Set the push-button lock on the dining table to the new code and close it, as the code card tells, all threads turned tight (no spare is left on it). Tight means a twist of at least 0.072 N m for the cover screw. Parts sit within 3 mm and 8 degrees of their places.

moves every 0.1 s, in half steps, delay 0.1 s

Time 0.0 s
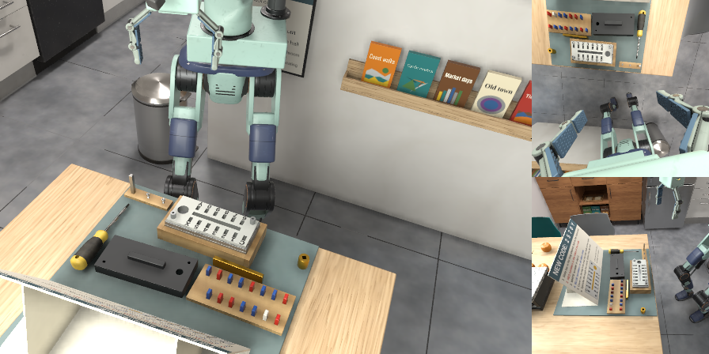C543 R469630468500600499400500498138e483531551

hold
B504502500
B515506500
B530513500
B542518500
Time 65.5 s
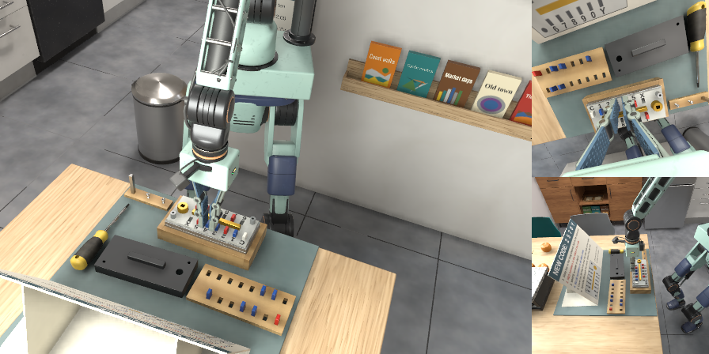C543 R491688412500600500405500533011e501553471

R515516384
R515534392
R512552417498500498500
R508566451
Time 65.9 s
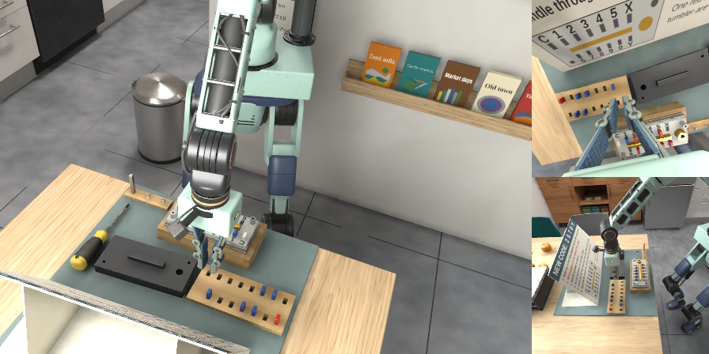C543 R494695390500600501406500533013e502569457

R502560481
R499542494
R500522498
hold
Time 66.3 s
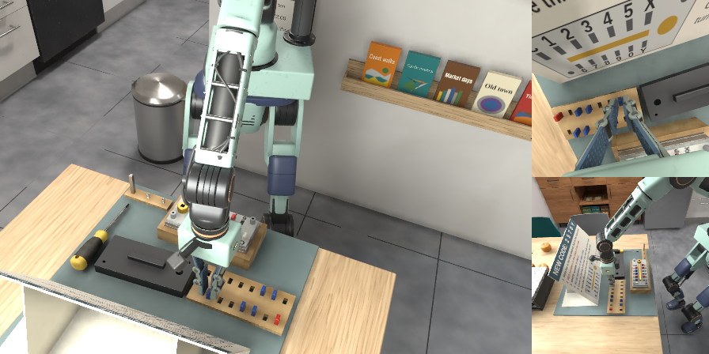C543 R494704387501600500406501533013e501576452

hold
hold
hold
R500500500500500500494
hold
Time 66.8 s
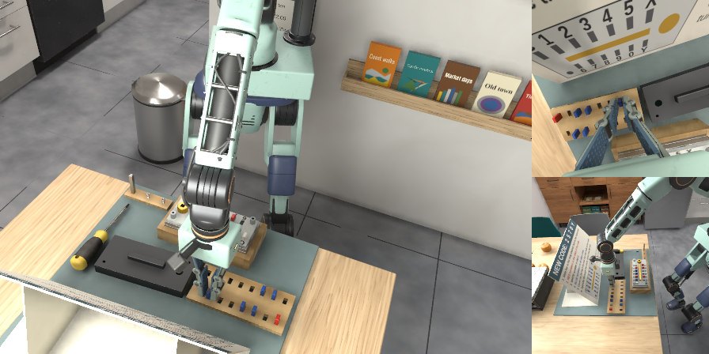C543 R494704387501600500406501533013e501576453

hold
R500500500500500500497
hold
hold
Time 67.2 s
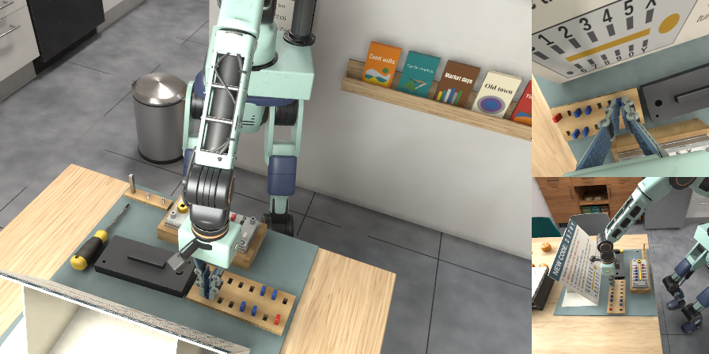C543 R494704387501600500406501533006e501576453

R500488500
R500468500
R495440513
R487418534
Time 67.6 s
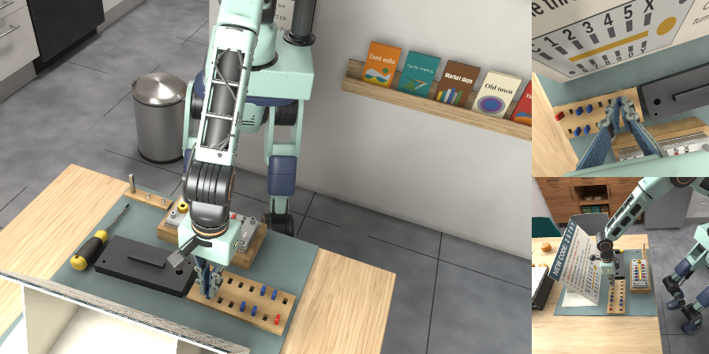C543 R494700387501600500406501533005e501571455

R475420563
R466448594
R459476612
R456492616
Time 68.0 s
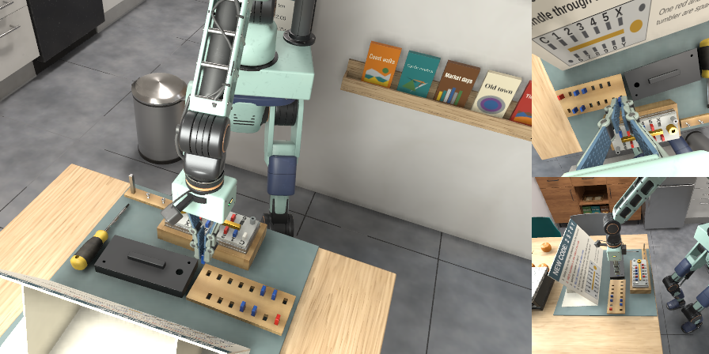C543 R488686403501600499406501533005e498554469

R461502603502500502500
R466510587
R477514562
R489520533
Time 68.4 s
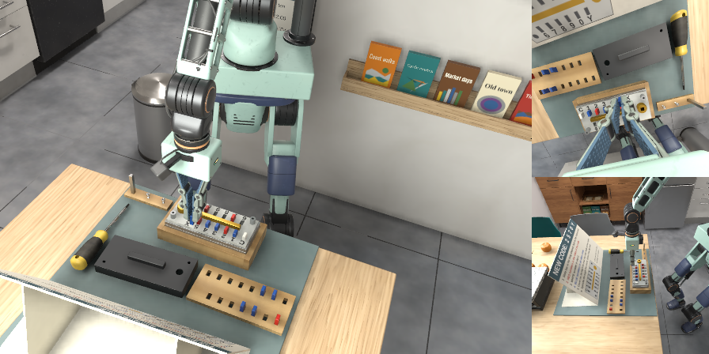C543 R480687424500600499406500533005e495547478

R496518511
hold
hold
hold
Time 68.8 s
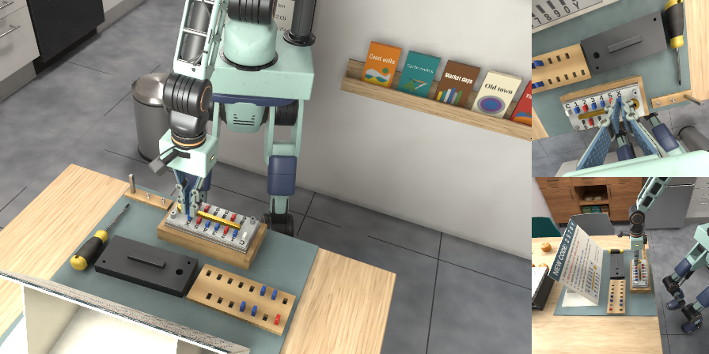C543 R479689427500600500406500533005e494548477

R500500500
R500504500
R500510500500500498500
R500518500
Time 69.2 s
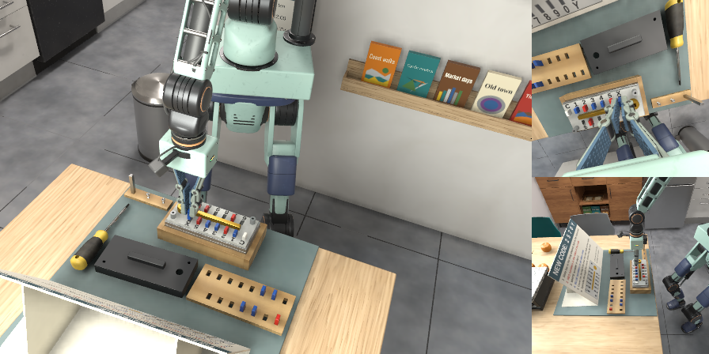C543 R479690427500600500406500533005e494549476

R500526500
R500524500
R500512500
hold
